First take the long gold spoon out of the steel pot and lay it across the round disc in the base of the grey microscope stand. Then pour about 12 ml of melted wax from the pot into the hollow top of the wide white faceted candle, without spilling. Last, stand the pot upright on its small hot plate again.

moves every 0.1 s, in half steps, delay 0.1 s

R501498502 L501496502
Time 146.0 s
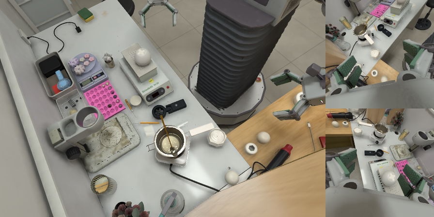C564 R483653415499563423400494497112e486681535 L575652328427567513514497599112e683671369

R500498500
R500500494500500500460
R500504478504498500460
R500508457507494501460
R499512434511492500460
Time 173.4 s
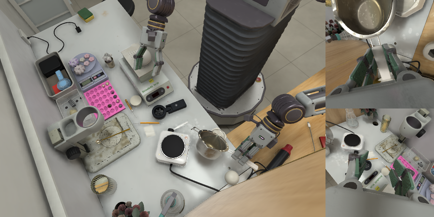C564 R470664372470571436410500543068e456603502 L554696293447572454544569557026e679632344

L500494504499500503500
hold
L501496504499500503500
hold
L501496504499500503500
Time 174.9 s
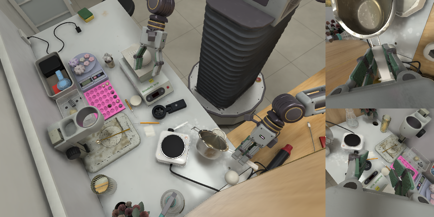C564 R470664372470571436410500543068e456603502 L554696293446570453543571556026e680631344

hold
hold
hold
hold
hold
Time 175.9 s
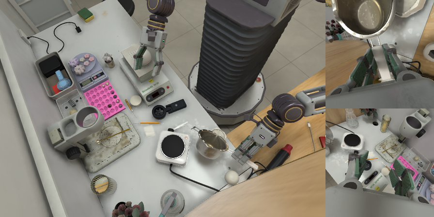C564 R470664372470571436410500543068e456603502 L554696293446570453543571556026e680631344

hold
hold
hold
hold
hold
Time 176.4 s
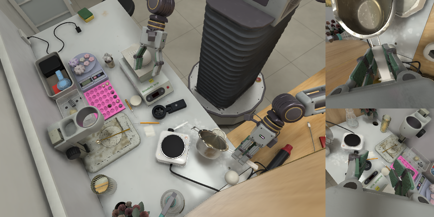C564 R470664372470571436410500543068e456603502 L554696293446570453543571556026e680631344

hold
hold
L499494503
L498492501502500499500
L497490499506500498500
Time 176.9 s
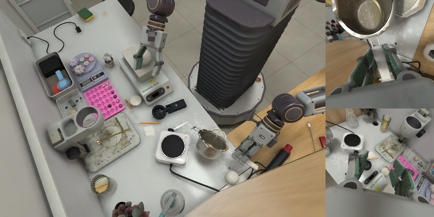C564 R470664372470571436410500543068e456603502 L554695293446570453543571556026e680632344

L496488495509500494500
L495484493510500494500
L493482494510500494500
L493484494510498494500
L494486496510498494500
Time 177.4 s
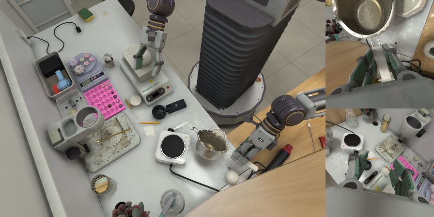C564 R470664372470571436410500543068e456603502 L552693291451577459548563561026e676636342

L496488500507500497500
L496490501
hold
hold
L501494502
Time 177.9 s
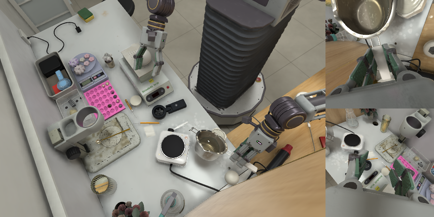C564 R470664372470571436410500543068e456603502 L551692290453580462549559564026e674638342

hold
hold
hold
hold
hold
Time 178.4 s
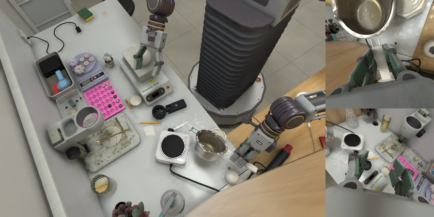C564 R470664372470571436410500543068e456603502 L551692290453580462549559564026e674638342

hold
hold
hold
hold
hold
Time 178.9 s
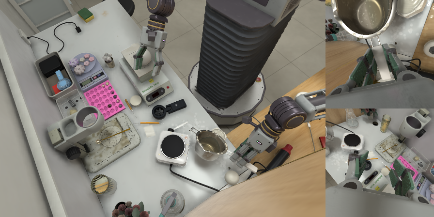C564 R470664372470571436410500543068e456603502 L551692290453580462549559564026e674638342

hold
L500494504503498501500
L497492508504496500500
L489490511506490500500
L481488516511484500500
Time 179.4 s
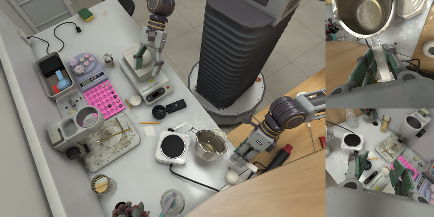C564 R470664372470571436410500543068e456603502 L551691291455581462548558566026e673640341

L475486523514478499500
L471482525517474500500
L468482528519472499500
L468482528519472499500
L468482528519472499500
